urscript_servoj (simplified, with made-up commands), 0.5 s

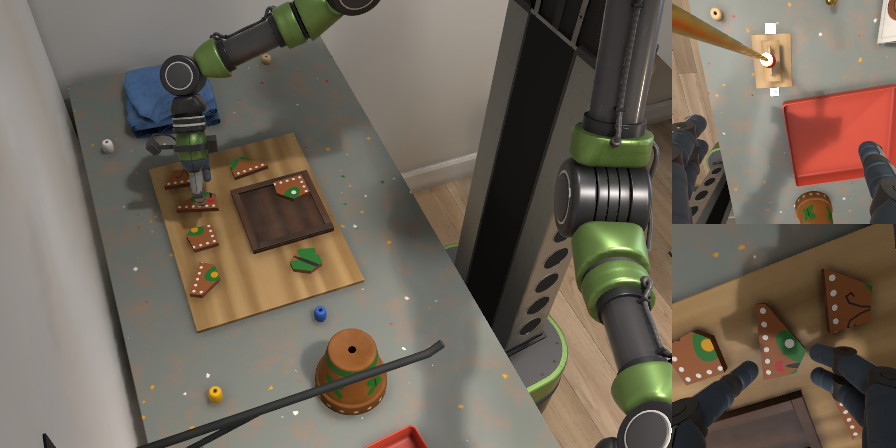R joints 13 12 59 42 -70 83, 518 -252 55, 0 0 -100, -37 -93 1, 44, tips 0 -31 146, 12 30 147, -12 30 147. L joints 59 20 82 39 -89 110, 415 632 258, 1 -1 -100, 96 -27 2, 126, tips 0 75 145, 12 -74 147, -12 -74 147. Torso joints 807. Base. Camera 756 754 1164, -30 -56 -77, -88 47 0
right: servoj([0.2315, 0.2019, 1.0253, 0.7410, -1.2156, 1.4535])
right: rq_move(165)
right: set_thumb([0.000, -0.031, 0.146])
right: set_index([0.012, 0.030, 0.147])
right: set_middle([-0.012, 0.030, 0.147])
left: servoj([1.0261, 0.3414, 1.4340, 0.6849, -1.5535, 1.9130])
left: rq_move(0)
left: set_thumb([0.000, 0.075, 0.145])
left: set_index([0.012, -0.074, 0.147])
left: set_middle([-0.012, -0.074, 0.147])
set_torso([0.807])
set_base([0.000, 0.000, 0.0000])

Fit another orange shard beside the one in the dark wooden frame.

right: servoj([0.2288, 0.2401, 0.9001, 0.7674, -1.1521, 1.3796])
right: rq_move(193)
right: set_thumb([0.000, -0.022, 0.144])
right: set_index([0.012, 0.023, 0.146])
right: set_middle([-0.012, 0.024, 0.146])
